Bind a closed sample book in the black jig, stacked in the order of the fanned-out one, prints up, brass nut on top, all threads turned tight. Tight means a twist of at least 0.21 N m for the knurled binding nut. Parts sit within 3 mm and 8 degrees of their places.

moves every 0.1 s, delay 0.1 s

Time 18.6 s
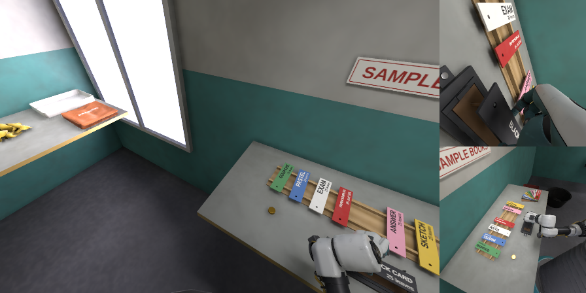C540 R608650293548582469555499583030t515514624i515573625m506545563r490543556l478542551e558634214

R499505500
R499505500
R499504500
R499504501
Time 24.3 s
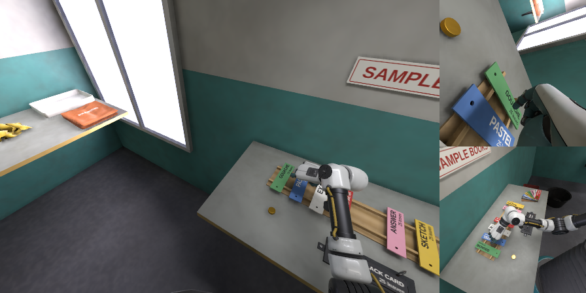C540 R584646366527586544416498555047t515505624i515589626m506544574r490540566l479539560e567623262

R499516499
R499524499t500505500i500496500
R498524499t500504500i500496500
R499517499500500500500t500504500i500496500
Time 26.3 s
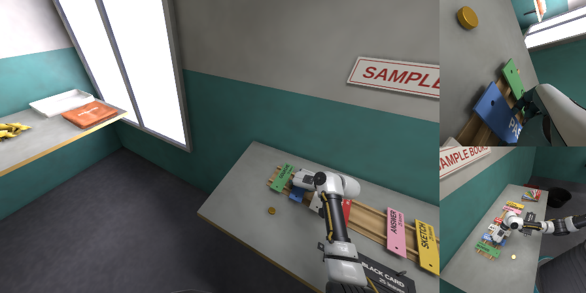C540 R584657366527586544416498555029t515516624i515575625m506544567r490540560l479540554e565624260

Rm500500497r500501498l500501498
hold
hold
R499489499m500501499r500501499l500501499
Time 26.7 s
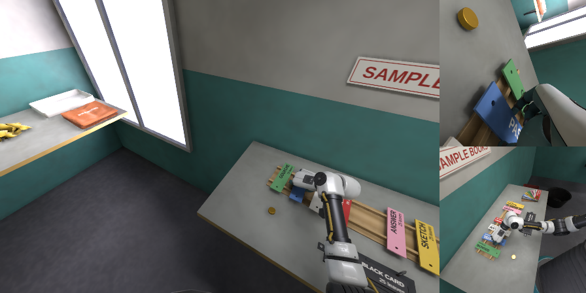C540 R584657366527586544416498555029t515516624i515575625m506544564r490541557l478541552e566624260

R499478499
R500465497500502500500
R501460491500505500500r500501499
R504468482501511500500
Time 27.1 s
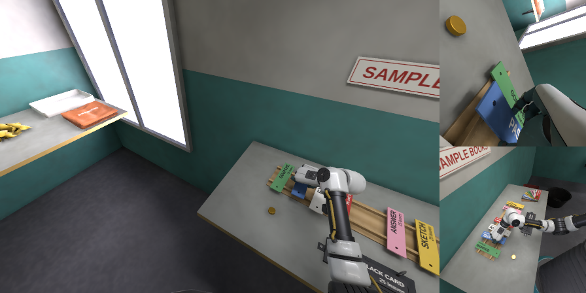C540 R584648365528586543417498556029t515516624i515575625m506545563r490542557l478541551e567624260

R506481472501516500500
R508493468500519500500
R508496467500520499500
R508498468501520499500
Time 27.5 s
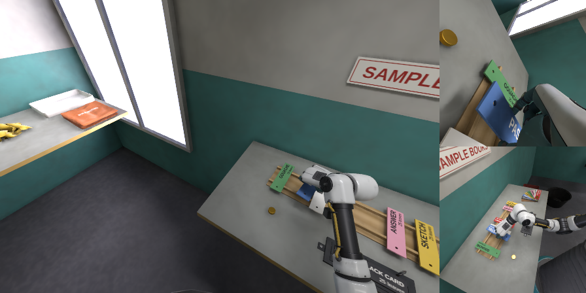C540 R587641355536586537431498573029t515516624i515575625m506545563r490542556l478542551e568627252

R508499468501520499500
R508499468500520499500
R508499468500520499500
R509499468500520499500
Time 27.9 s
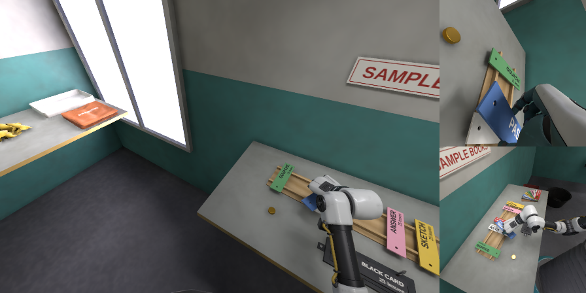C540 R591641342546585526454498589029t515516624i515575625m506545563r490542556l478542551e565631241

R509499469500520498500
R509498469500520498500
R509498468500520499500
R509498469500520499500
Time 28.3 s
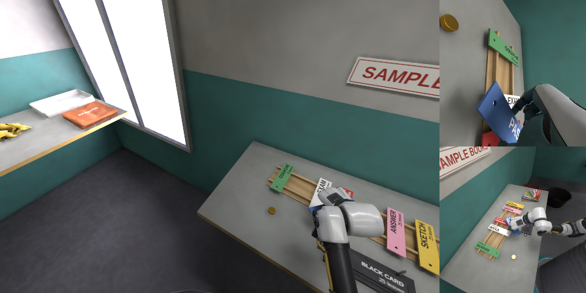C540 R596641329552584513480498598029t515516624i515575625m506545563r490542556l478542551e561634232

R509499469499520499500
R509499469499520499500
R510499469499520499500
R510499469500520499500
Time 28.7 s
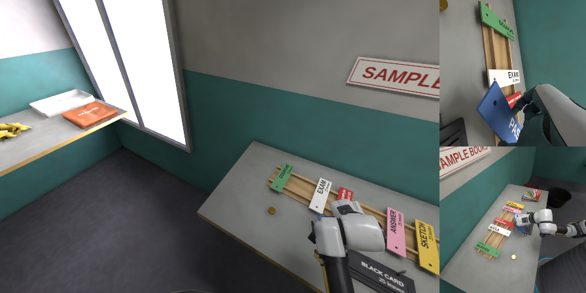C540 R600641316554584498507498600029t515516624i515575625m506545563r490542556l478542551e558635225

R510499469499520498500
R510499469499520498500
R509499469499520499500
R509499472500519499500
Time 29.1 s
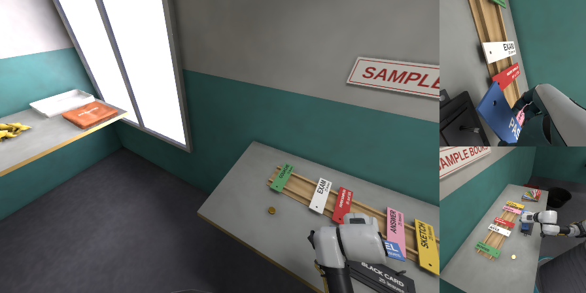C540 R604641303553583483534498594029t515516624i515575625m506545563r490542556l478542551e558635219

R508500475499517499500
R506506482499512499500
R503511488499508500500
R501509494
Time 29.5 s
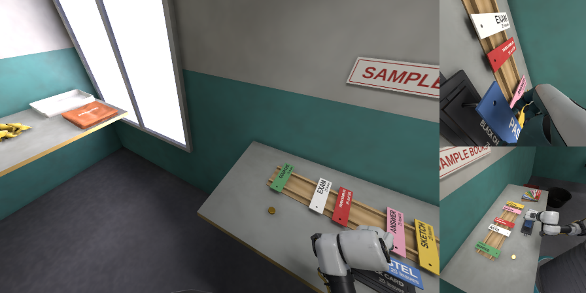C540 R607643293549583472552499585029t515516624i515575625m506545563r490542556l478542551e560634215

hold
R499500500
hold
hold
hold
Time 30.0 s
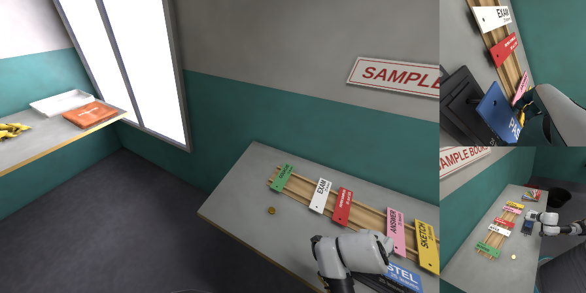C540 R608645292548583470554499584029t515516624i515575625m506545563r490542556l478542551e560634213

R499499501
R499499502
hold
hold
R499499501
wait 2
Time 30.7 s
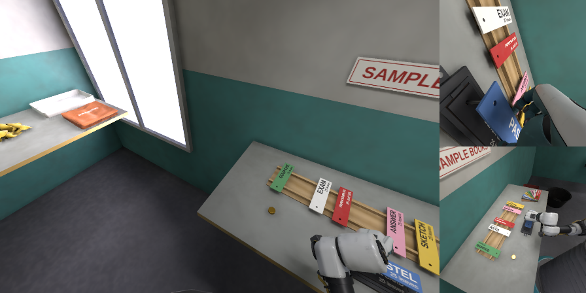C540 R608645292548583470554499584029t515516624i515575625m506545563r490542556l478542551e560634214

hold
R499501500500501500500
R499502500
R499503501
R499503501
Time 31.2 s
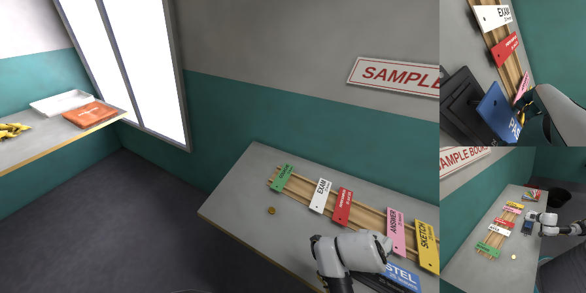C540 R608646292548583470555499584029t515516624i515575625m506545563r490542556l478542551e559634214

R499504501
R498504500
R498504500
R499505500
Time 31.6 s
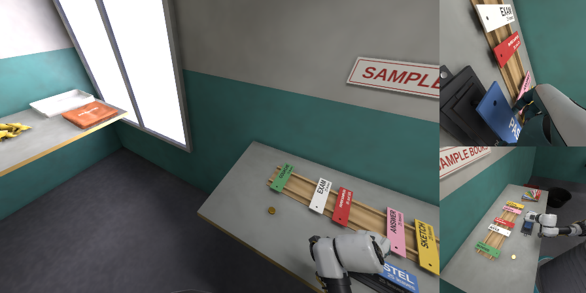C540 R607648292548583470555499584029t515516624i515575625m506545563r490542556l478542551e559634213

R500505501
R499504501
R499504501
R499505500
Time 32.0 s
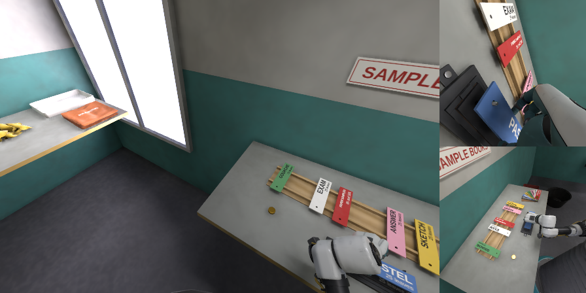C540 R608651292548583470555499584029t515516624i515575625m506545563r490542556l478542551e558634213

R499505500
R499504501
R499504501
R499504501
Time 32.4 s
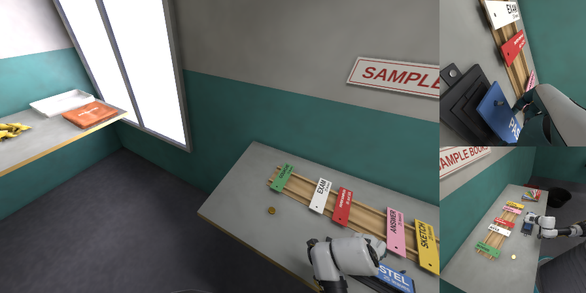C540 R608653292548583470555499584029t515516624i515575625m506545563r490542556l478542551e557634212

R499505500499500500500
R499505500
R499505500
R499505501
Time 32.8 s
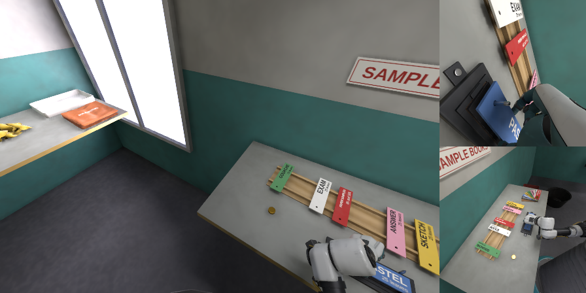C540 R608655292548582469555500584029t515516624i515575625m506545563r490542556l478542551e557634212

R499505501
R499503500
hold
hold
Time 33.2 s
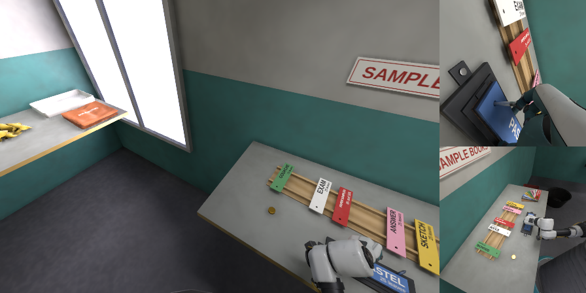C540 R608657292548582469555500584029t515516624i515575625m506545563r490542556l478542551e556634211

R499499501
hold
Rt502514498i501487498
Rt500505500i500496500
Rt500499500i500501500
Rt499497500i500503500
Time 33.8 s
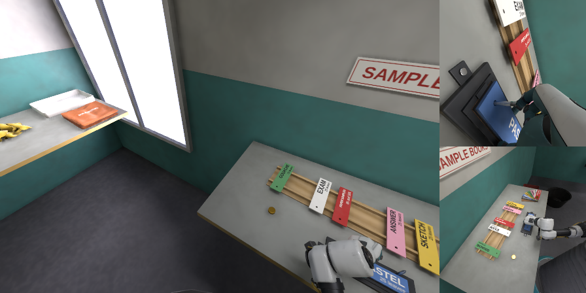C540 R608658292548582469555500584030t515515624i515576625m506545563r490542556l478542551e556634211

Rt500495500i501505500
Rt500488500i500513500m500499505r500500503l500500503
Rt500491500i500511500m500500506r500499504l500499503
Ri499507500m500500506r500498508l501498506
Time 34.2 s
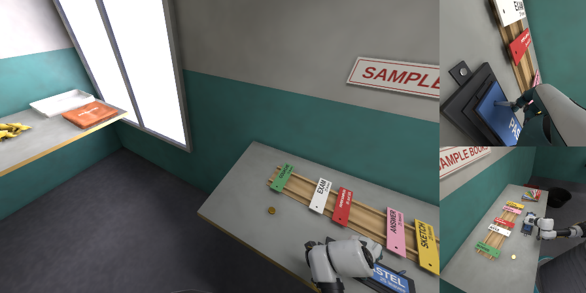C540 R608658292548582469555500584042t515507625i515585626m506544565r490542557l478541552e556634211

Rt500499500i500501500m500500506
Rm500499505l500500503
R499498500m500499504r500500502l500500502
R499492500r500500502l500500502
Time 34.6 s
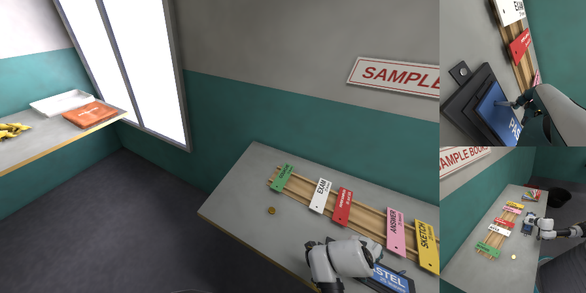C540 R608658292548582469555500584047t515504625i515589625m506544573r490540564l478540557e556634211

R499484500l501499502
R499473502
R500467505501499501500
R505466516502494502500
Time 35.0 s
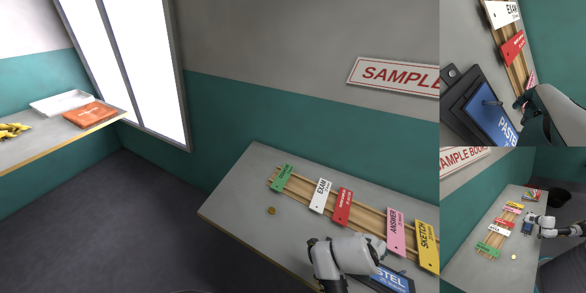C540 R608651293548583470554499584047t515504625i515589625m506543574r490540566l479539560e558634212

R510472528502489504500
R515482537503485506500
R516492541503483508500
R517497543504482509500
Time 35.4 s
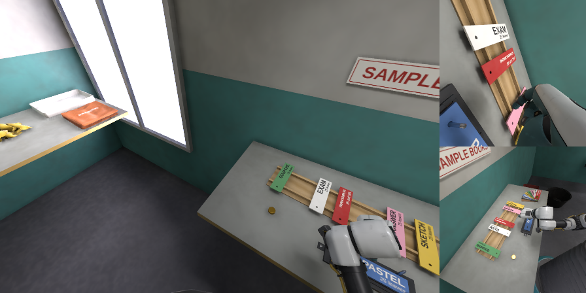C540 R612642304546586480541499591047t515504625i515589625m506543574r490540566l479539560e570631219

R516498544503482509500
R517499543503482509500
R517499541502482508500
R519499536502482507500
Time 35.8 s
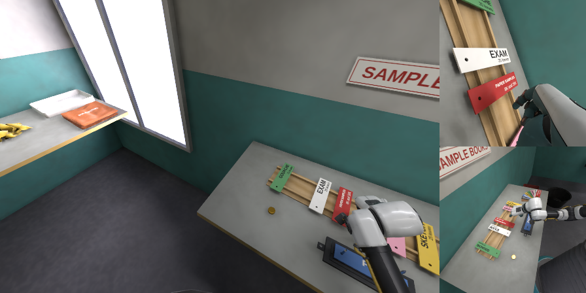C540 R619642321539592493517500598047t515504625i515589625m506543574r490540566l479539560e585623225

R521498531501481506500
R523498523501481505500
R524498516501481504500
R526499508501480502500
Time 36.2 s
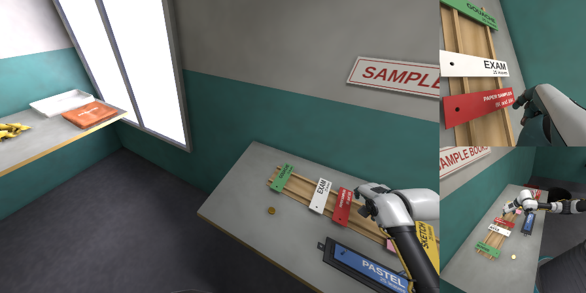C540 R627642333532595503492500600047t515504625i515589625m506543574r490540566l479539560e595615232

R528499501501480500500
R529499492501481498500
R530499485501481497500
R531499476502481496500
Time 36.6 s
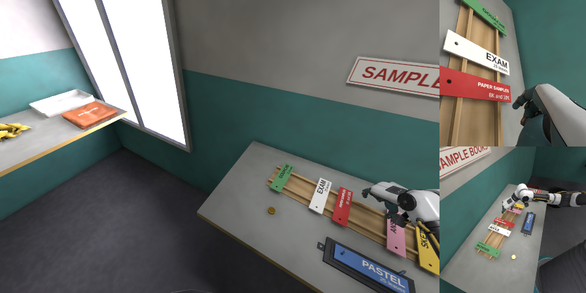C540 R638642333530595512465499594047t515504625i515589625m506543574r490540566l479539560e605605232

R531498471503481496500
R531498465504481495500
R531498463505482494500
R532499462505482494500
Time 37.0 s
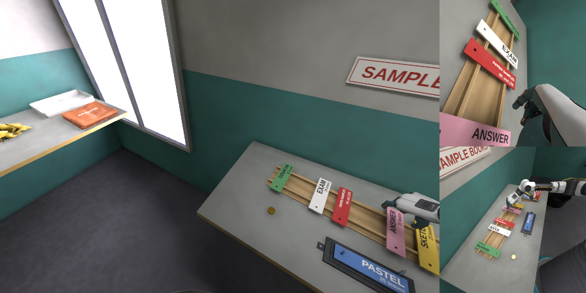C540 R652642322532592524442499582047t515504625i515589625m506543574r490540566l479539560e615589223

R532499463505482495500
R528499466505483496500
R524501470504485496500
R516508478503489497500
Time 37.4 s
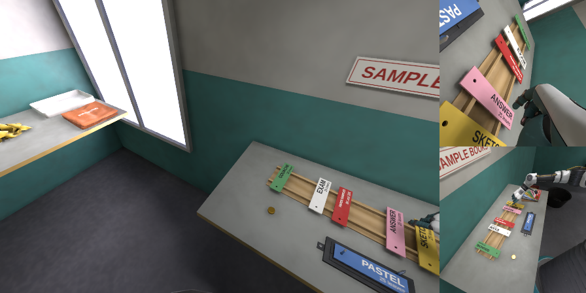C540 R664642308531587538425498566047t515504625i515589625m506543574r490540566l479539560e620574219

R507514488502494499500
R501512495
hold
hold
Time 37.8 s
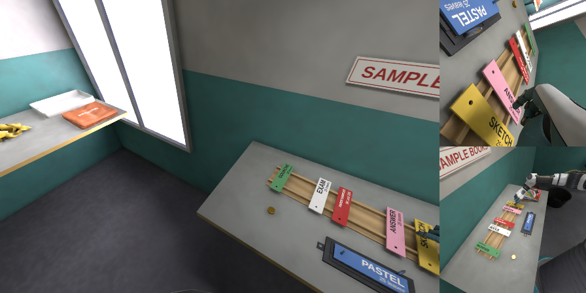C540 R668647304529586542420498560047t515504625i515589625m506543574r490540566l479539560e618579221

hold
hold
hold
R497497498
hold
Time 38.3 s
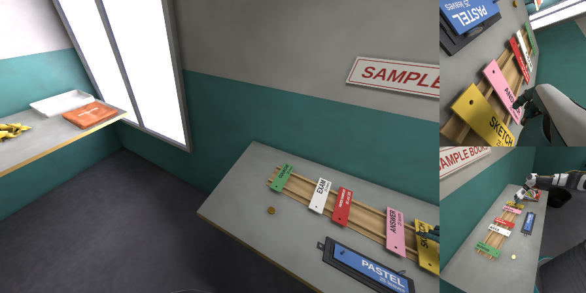C540 R668647304529586542420498560047t515504625i515589625m506543574r490540566l479539560e619579221

hold
hold
R498510499500499499500t500504500i500495500
R497521498
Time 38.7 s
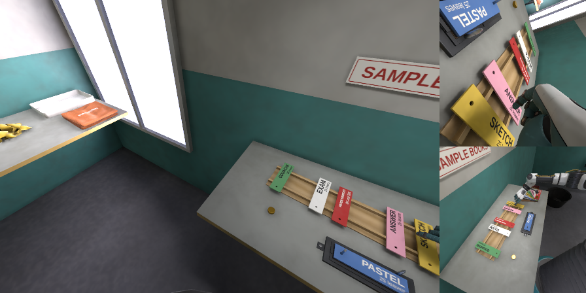C540 R668647304530586542420498560047t515504625i515589625m506543574r490540566l479539560e619578220

R496527498
R497520499t500503500i500495500
R497511500t500503500i500495500
Rt500503500i500495500
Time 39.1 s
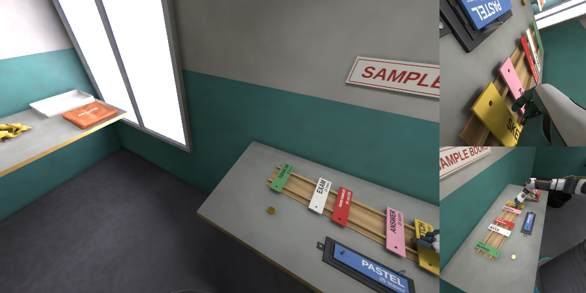C540 R667656303530586542420498559039t515509625i515582625m506543574r490540566l479539560e616586223

Rt500503500i500495500
Rt500504500i500495500
R499498499i500495500
R499498499t501504500i500495500
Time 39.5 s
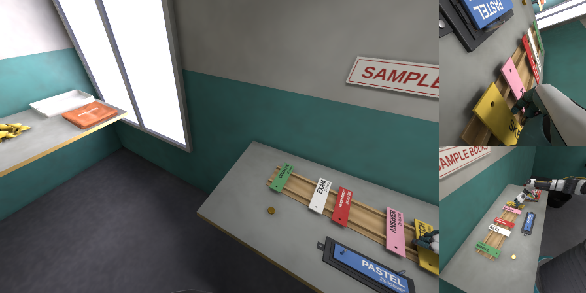C540 R667657303530586542420498559032t515512625i515576626m506543574r490540566l479539560e616587224

Rt501501500i500499500
Rt501507499i501493499m500500499r500500499l500500499
Rt500514498i501487497m500500497r500500497l500500497
Rt501518497i502483496
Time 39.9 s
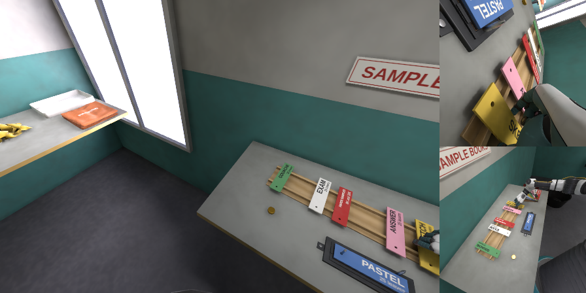C540 R668657303530586542420498559030t515514624i515575626m506543573r490540566l479539559e616587224

Rm500500497r500500497
Rt501518497i502482496m500500497r500500497l501501497
Rm500500497
R498492499m500500497r500500497
R498482499m500500497r500500497l500500498
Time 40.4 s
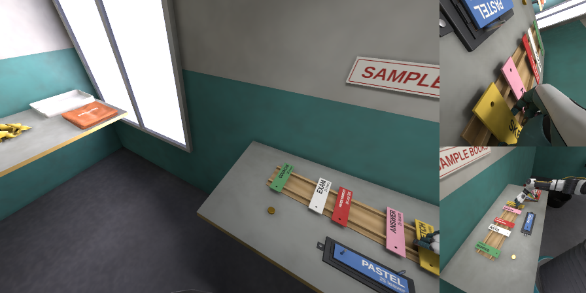C540 R668657303530586542420498559029t515515624i516574625m506544569r491540561l479540555e616587224

R497470501500501500500
R494460505499503501500m500500497r499501497l500500498
R485463514498507502500
R474474527496513503500
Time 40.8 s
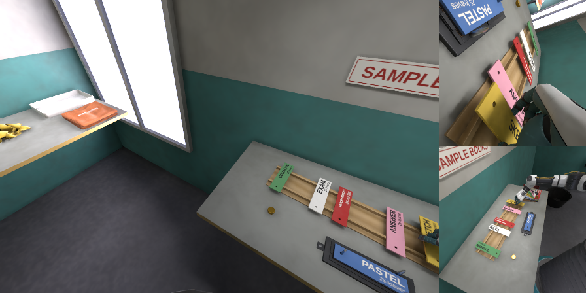C540 R667648304530586541421498561029t515515624i516574625m506544566r491540558l479540553e619579220

R465488535495517505500m500501498r500501499l500501499
R464494539495518506500
R465497539496518506500
R465498539496519506500r500502499l500501499
